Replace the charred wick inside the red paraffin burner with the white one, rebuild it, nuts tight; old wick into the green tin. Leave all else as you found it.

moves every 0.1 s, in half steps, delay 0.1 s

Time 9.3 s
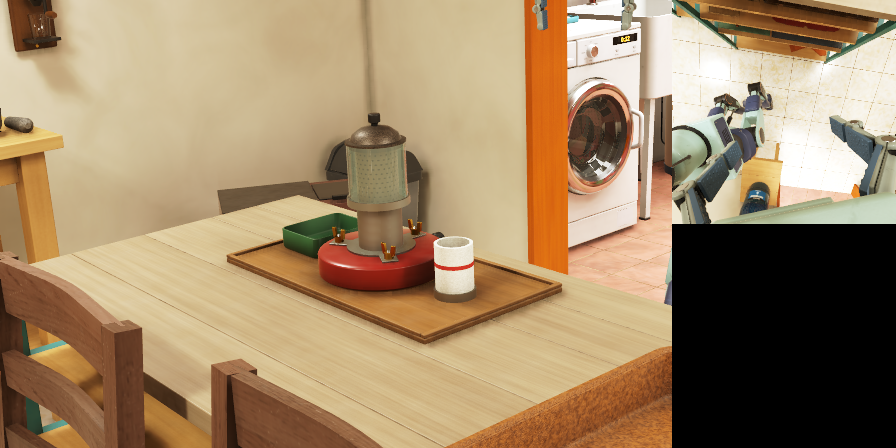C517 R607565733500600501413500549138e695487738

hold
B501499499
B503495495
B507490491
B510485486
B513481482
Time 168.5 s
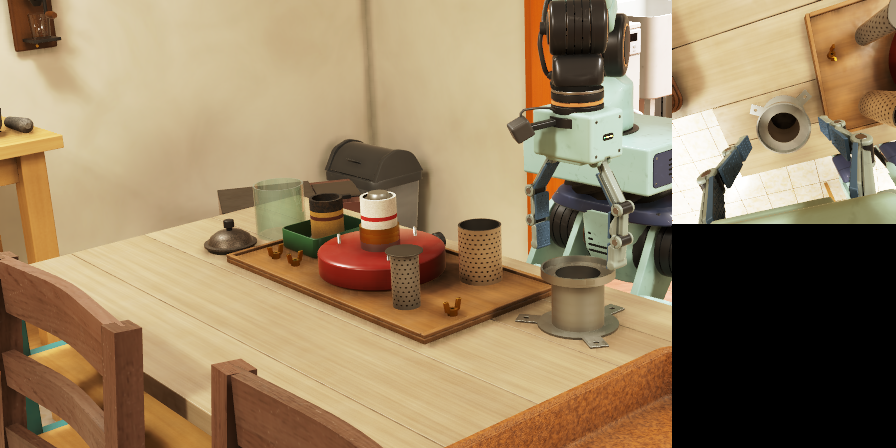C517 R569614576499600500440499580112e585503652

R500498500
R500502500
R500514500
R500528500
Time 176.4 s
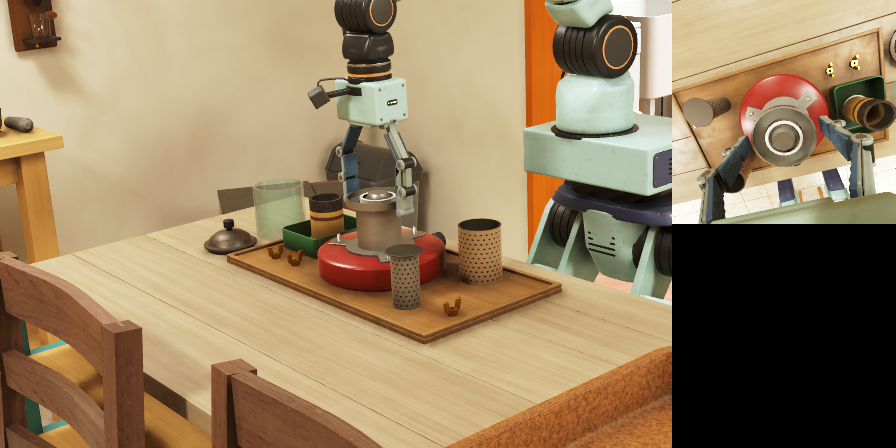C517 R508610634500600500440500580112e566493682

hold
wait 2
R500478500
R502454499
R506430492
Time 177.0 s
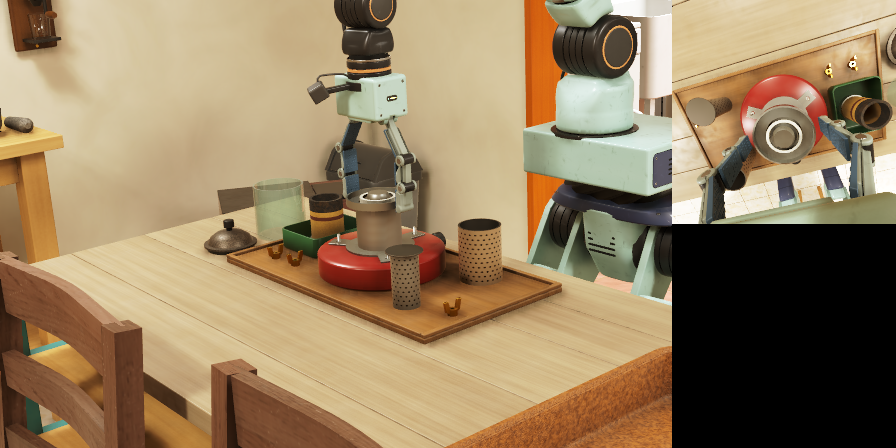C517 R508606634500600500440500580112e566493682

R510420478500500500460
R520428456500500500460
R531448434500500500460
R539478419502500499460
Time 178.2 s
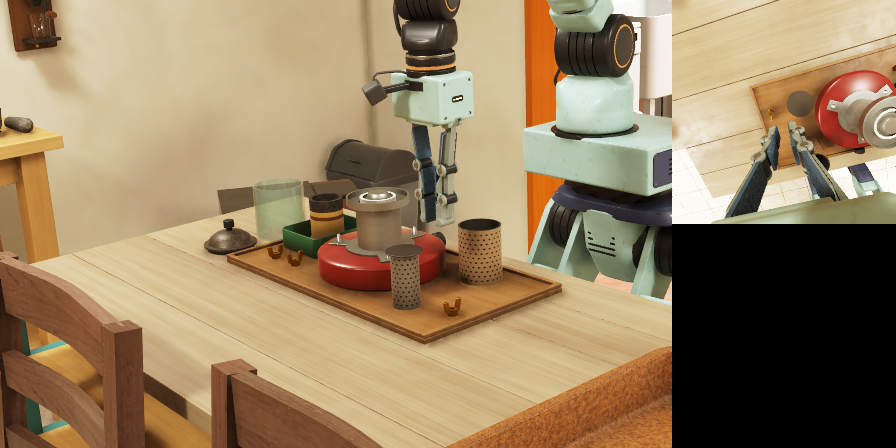C517 R527604592500600502440499580018e570501663

R512576471
R505562488
R502542496
R500520500
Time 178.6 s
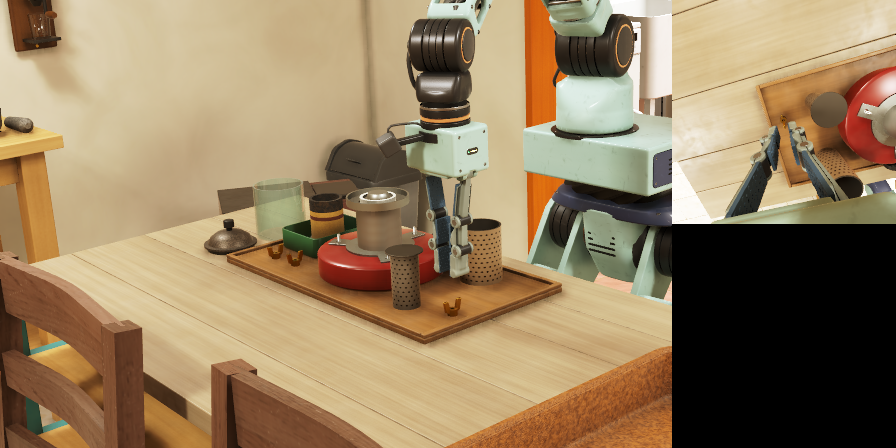C517 R530619586500600502440499580018e568509655

hold
hold
hold
R500518500
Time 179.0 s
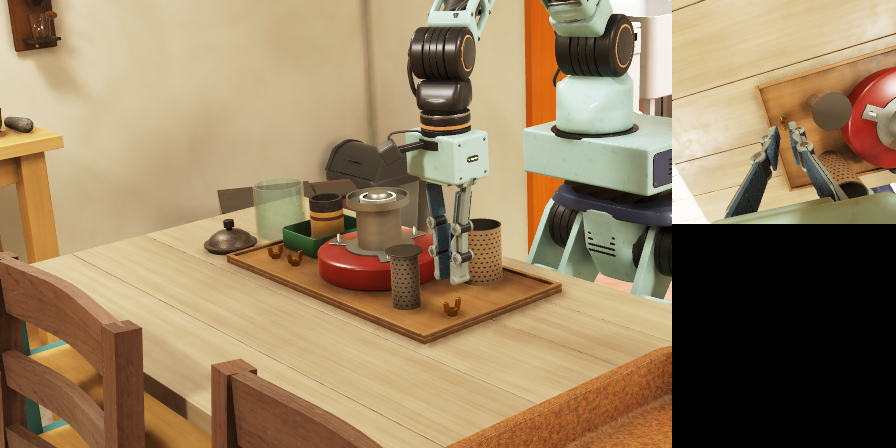C517 R530620586500600501440499580018e567509654

R500536500
R499544498
R497538497
R499526498
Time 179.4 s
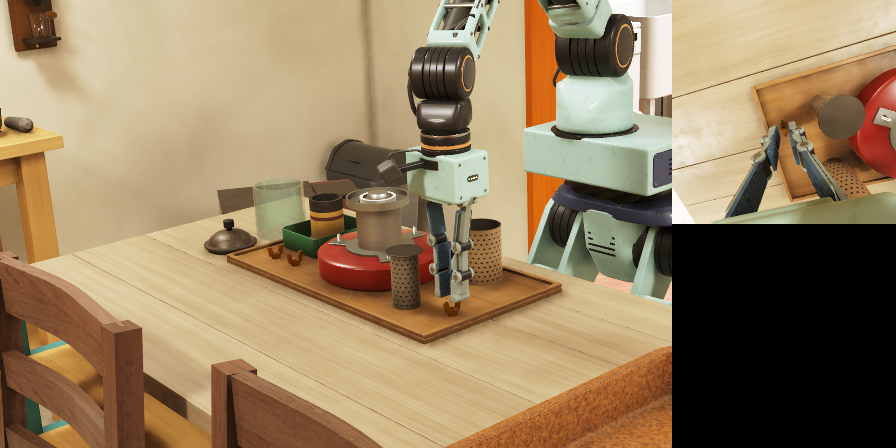C517 R530627586500600501440499580017e566512653

R500512500
hold
hold
R500500500498500501483
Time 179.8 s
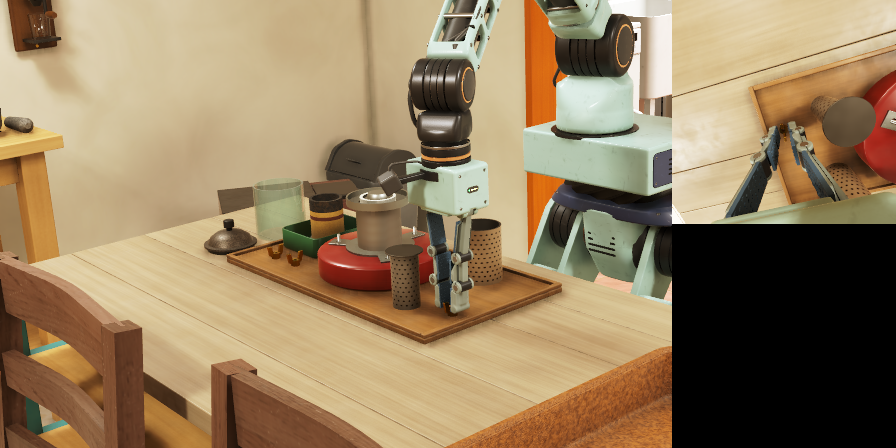C517 R530630586500600501440499580017e565514651

hold
hold
hold
hold
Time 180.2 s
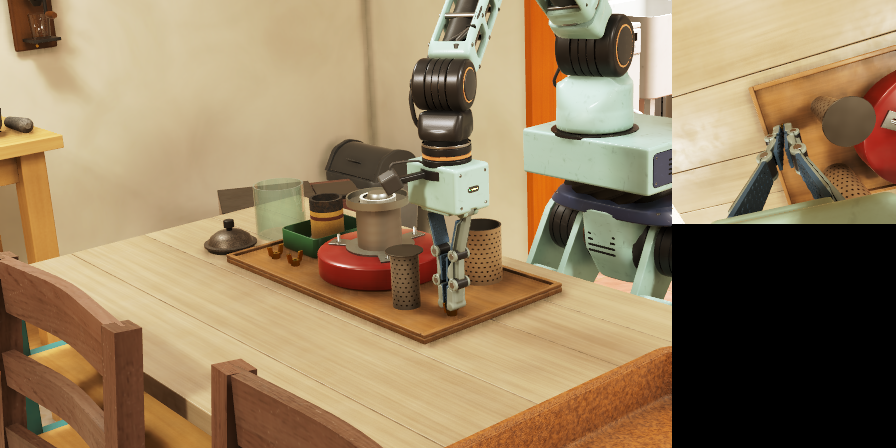C517 R530630586499600500440499580003e566513652

hold
hold
hold
R500490500
R500478500500494500500
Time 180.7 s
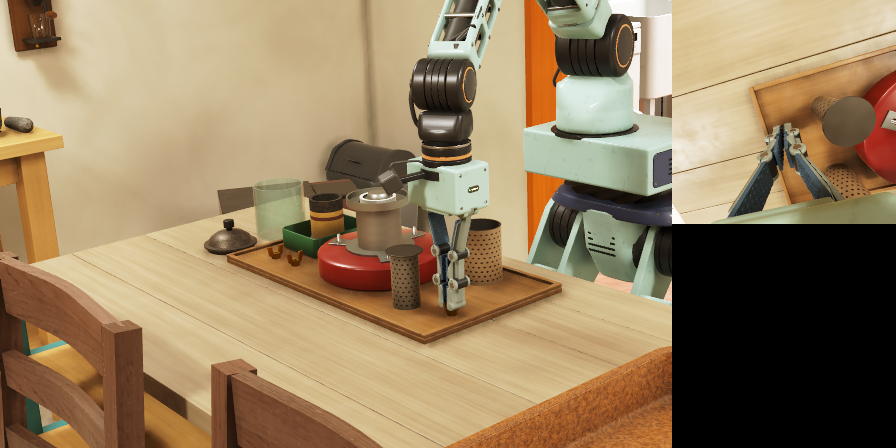C517 R530630586499600500440499580003e566513652

R500464500500464500500
R498454501502430499500
R495446504503408500500
R495440504503396500500
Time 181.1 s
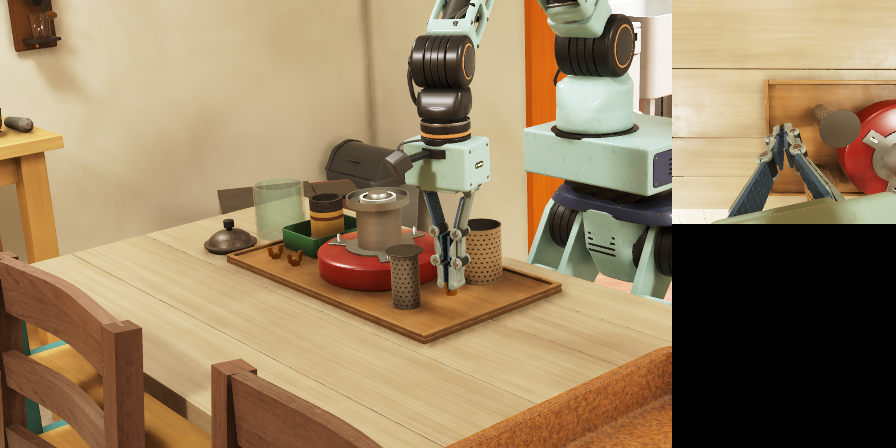C517 R530621586499600501416499553003e565510655

R495438510502390499500
R490440513503390497500
R487444519503390497500
R482450526503390497500
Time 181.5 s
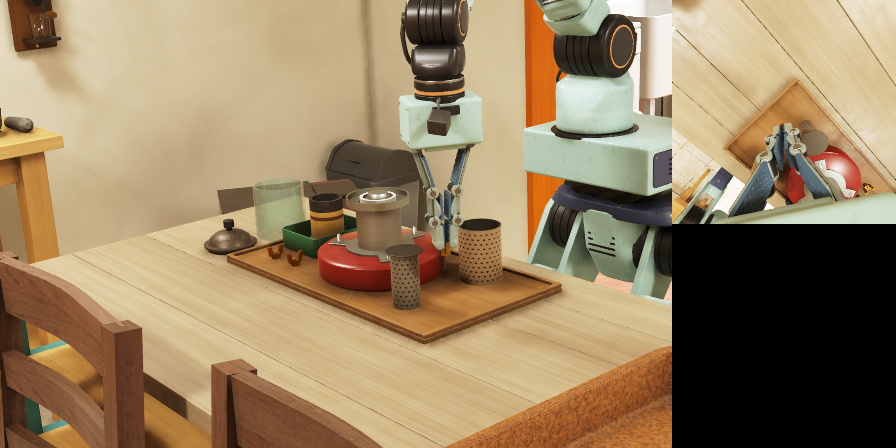C517 R528608589499600502403500474003e562507662

R476462536502392496500
R470476544502392496500
R468494549502390496500
R465506548502390496500e462504545
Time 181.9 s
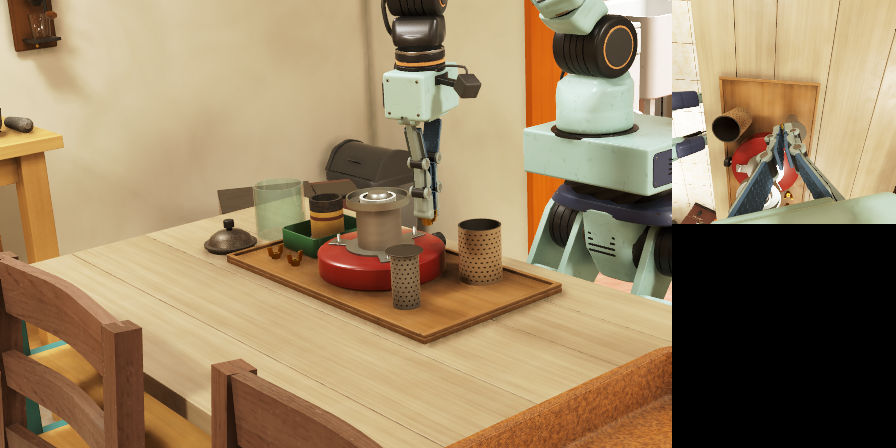C517 R522601597500600504453503412003e557504670

R465516548502390496500
R465522548503392495500
R468522546503394495500
R471522543502400496500
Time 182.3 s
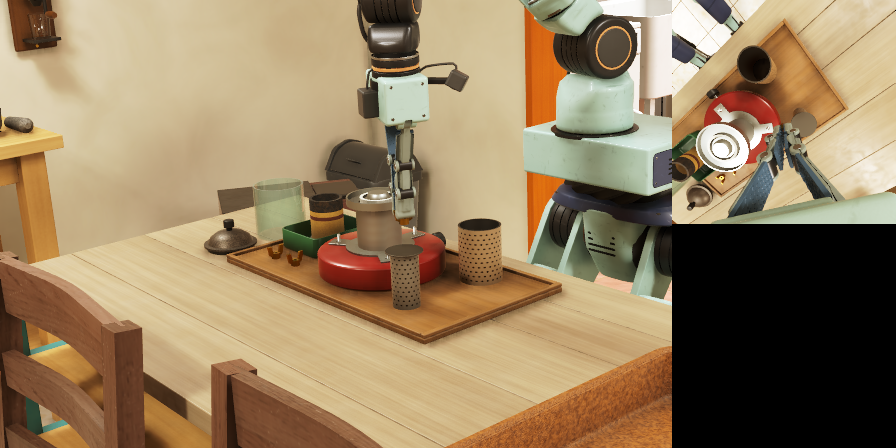C517 R515604608500600506533505406003e549506680

R477514535502424496500
R485506523502448496500
R493504511502472499500
R497502503
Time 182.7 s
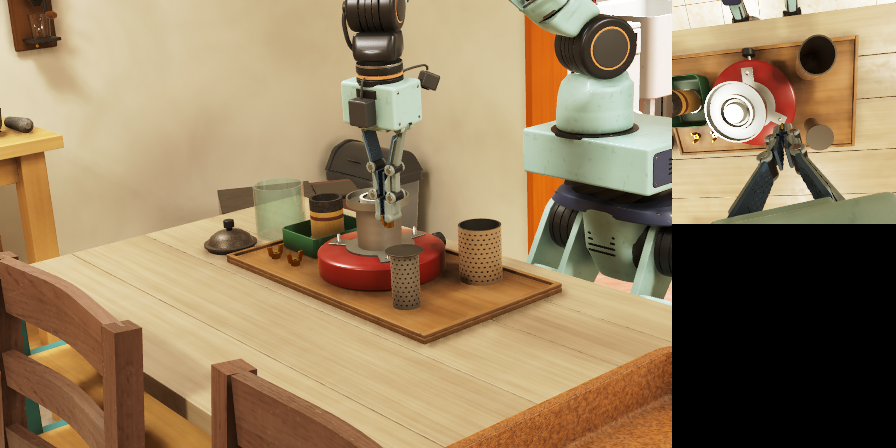C517 R511607615500600507576504435003e544508686

hold
hold
R498518504
R495534510
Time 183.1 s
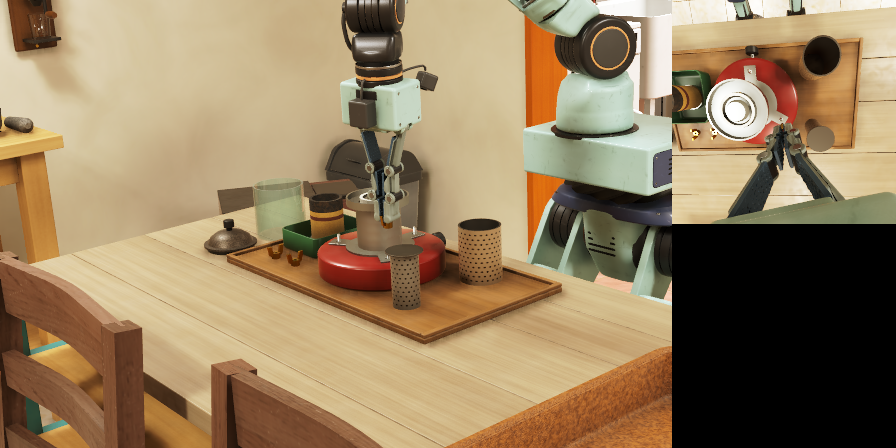C517 R511607615500600507576505436003e544508686

R495536510
R498530507
R501522504
R500516503
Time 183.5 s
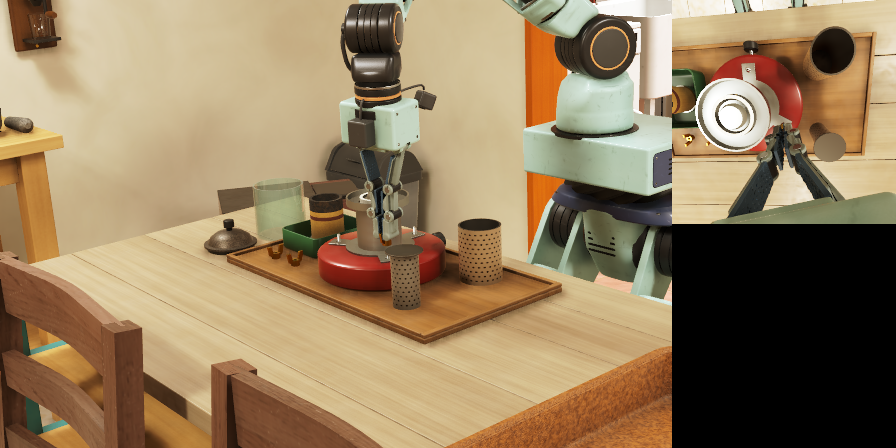C517 R510615617500600507576505435003e542510686

R498510501
R500508500
R502506499
hold
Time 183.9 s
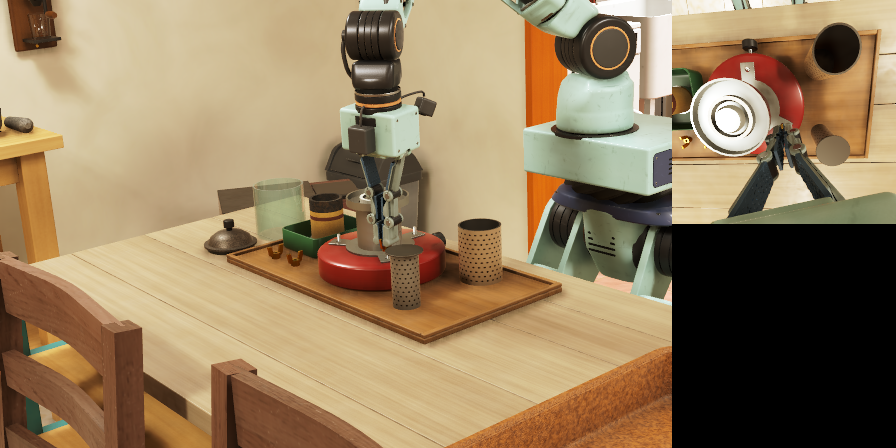C517 R510616617500600507576505435003e541511686

hold
R500500500
R499496498
R499494498
hold
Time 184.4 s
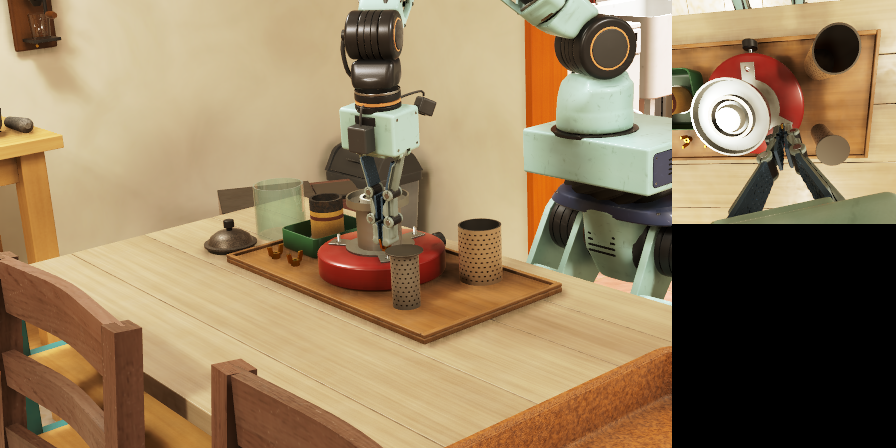C517 R510616617500600507576505435003e541511686

R499500498
R499504498
R500506500
R500508500
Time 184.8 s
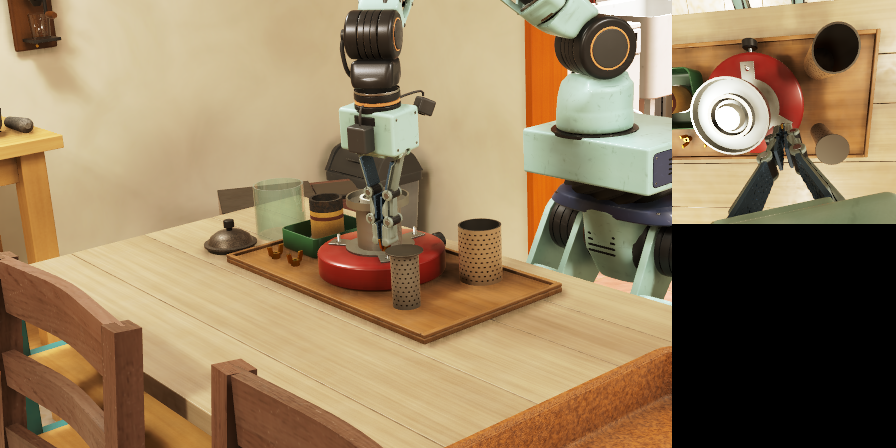C517 R510616617500600507576505435003e541511686

hold
hold
R500500500
R500494500
R501494502
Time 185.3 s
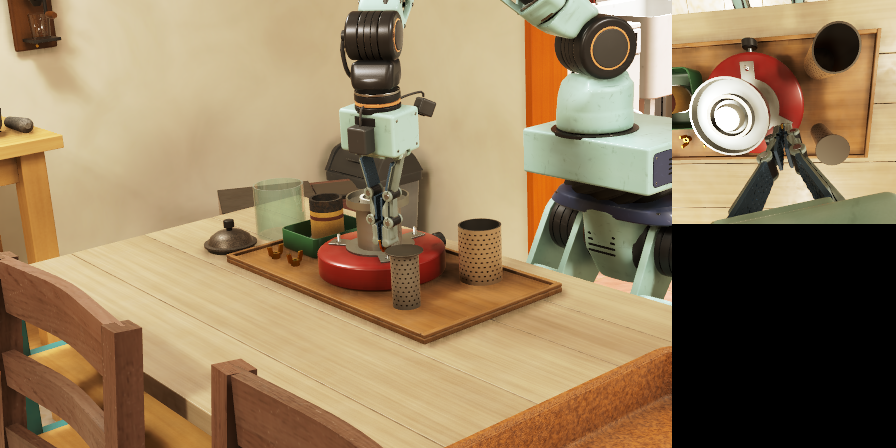C517 R510616617500600507576505435003e541511686

hold
R500502503
R498504501
R500506500
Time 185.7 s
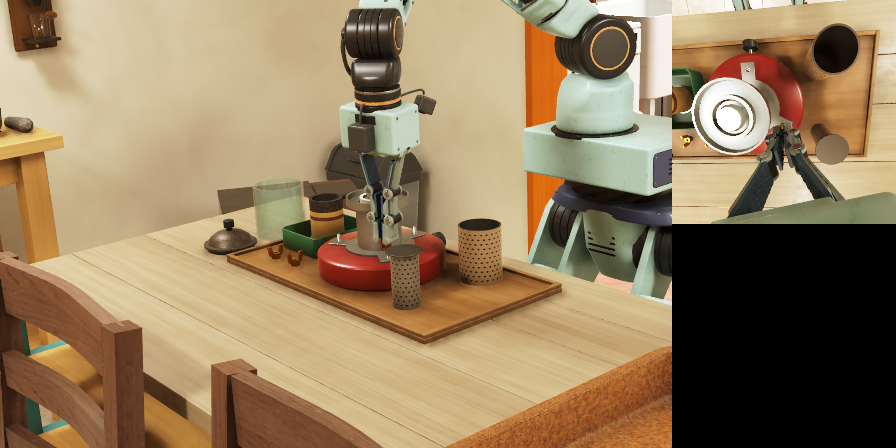C517 R510616617500600507576505435003e541511686

R500508500
hold
R500506500
hold
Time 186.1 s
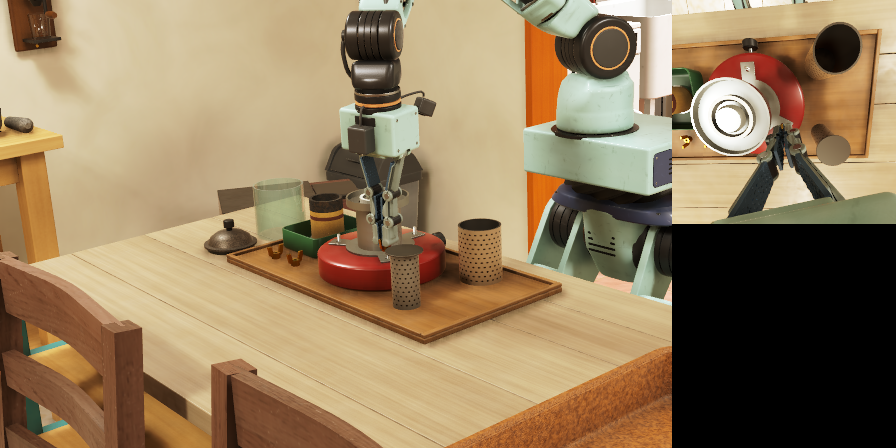C517 R510616617500600507576505435003e541511686

hold
R500500500
R500496500
R502494499
R503496497
R503500497
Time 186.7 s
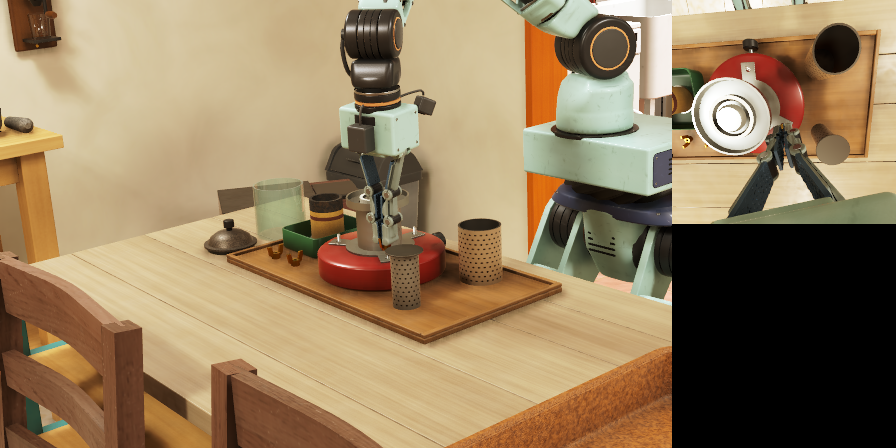C517 R510616617500600507576505435003e541511686

R502504499
R500506500
R500508500
R500506500
